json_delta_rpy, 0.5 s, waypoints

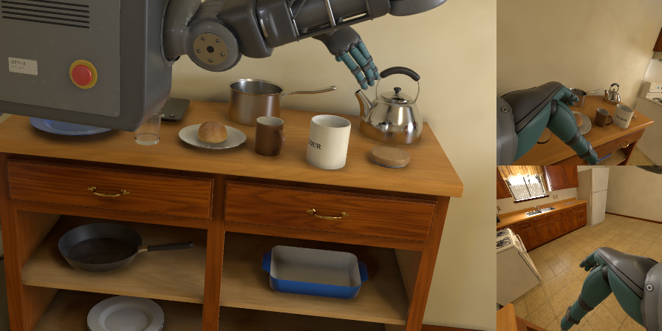R 319 -479 1281, 47 -38 -80, -73 -67 -10, 96, tips 15 -12 123, 21 106 124, 4 106 125, -13 107 122. L 429 26 1173, 20 -75 -63, -96 -3 -27, 96, tips 15 12 123, 21 -106 124, 4 -106 125, -13 -107 122. Base. Camera -1009 -502 1595, 91 16 -39, 20 -98 8

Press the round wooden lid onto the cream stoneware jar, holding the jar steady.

{"right": {"position": {"x": 0.7, "y": 0.3, "z": 0.1}, "rotation": {"roll": 0.0, "pitch": 0.0, "yaw": -0.1}}, "left": {"position": {"x": 0.8, "y": 0.5, "z": 0.4}}, "base": {"forward": 138.7, "left": 19.3, "turn_left": -11.2}}
